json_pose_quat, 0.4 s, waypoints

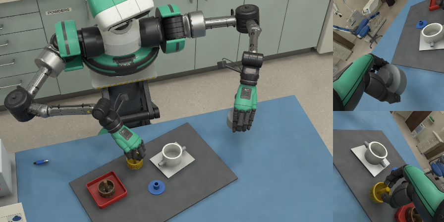R 513 -47 928, 0 1 -100, 72 69 0, 20, tips 15 30 124, 24 65 125, 6 65 125, -10 40 66, -21 39 59. L 519 337 1014, 0 -1 -100, -89 46 -1, 79, tips 15 1 125, 21 -97 127, 4 -89 126, -12 -92 122, -27 -93 108. Base. Camera 1546 -167 2294, -65 15 -74, 24 97 -1
{"right": {"position": [0.513, -0.047, 0.928], "rotation": [0.001, -0.391, -0.920, -0.003], "gripper": 0.020, "thumb": [0.015, 0.030, 0.124], "index": [0.024, 0.065, 0.125], "middle": [0.006, 0.065, 0.125], "ring": [-0.010, 0.040, 0.066], "little": [-0.021, 0.039, 0.059]}, "left": {"position": [0.519, 0.337, 1.014], "rotation": [0.003, 0.521, -0.853, 0.007], "gripper": 0.079, "thumb": [0.015, 0.001, 0.125], "index": [0.021, -0.097, 0.127], "middle": [0.004, -0.089, 0.126], "ring": [-0.012, -0.092, 0.122], "little": [-0.027, -0.093, 0.108]}, "base": [0.000, 0.000, 0.000]}

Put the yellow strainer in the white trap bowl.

{"right": {"rotation": [0.000, -0.391, -0.920, -0.003], "gripper": 0.012, "thumb": [0.015, 0.033, 0.124], "index": [0.024, 0.061, 0.125], "middle": [0.006, 0.059, 0.125], "ring": [-0.010, 0.040, 0.067], "little": [-0.022, 0.039, 0.060]}, "left": {"gripper": 0.064, "thumb": [0.016, -0.018, 0.126], "index": [0.020, -0.091, 0.128], "middle": [0.004, -0.082, 0.125]}}
